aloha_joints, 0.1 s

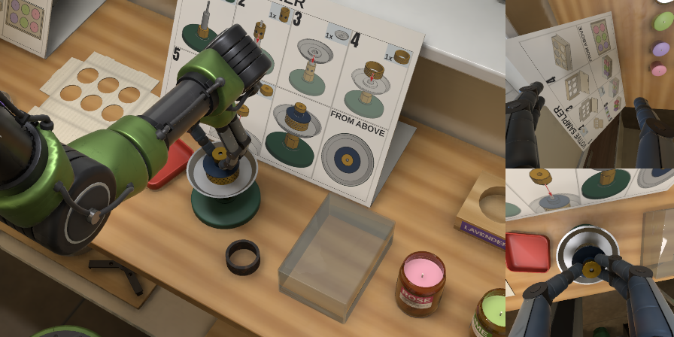R joints -18 9 71 35 -80 86, 473 -46 126, 3 -10 -99, 26 -96 10, 15, tips 0 -17 144, 12 16 146, -12 16 146. L joints 41 1 105 -28 -108 -46, 383 547 280, 35 29 -89, -94 11 -33, 126, tips 0 75 145, 12 -74 147, -12 -74 147. Torso joints 819. Base. Camera 39 -726 1154, 35 48 -80, 77 -64 -4
[0.718, 0.021, 1.826, -0.480, -1.881, -0.805, 1.00, 0.000, 0.075, 0.145, 0.012, -0.074, 0.147, -0.012, -0.074, 0.147, -0.307, 0.153, 1.232, 0.606, -1.393, 1.498, 0.12, 0.000, -0.017, 0.144, 0.012, 0.016, 0.146, -0.012, 0.016, 0.146, 0.819, 0.000, 0.000, 0.000]

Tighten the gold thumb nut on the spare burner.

[0.718, 0.021, 1.825, -0.480, -1.881, -0.805, 1.00, 0.000, 0.075, 0.145, 0.012, -0.074, 0.147, -0.012, -0.074, 0.147, -0.307, 0.158, 1.226, 0.604, -1.411, 1.473, 0.14, 0.000, -0.019, 0.144, 0.012, 0.017, 0.146, -0.012, 0.018, 0.146, 0.819, 0.000, 0.000, 0.000]
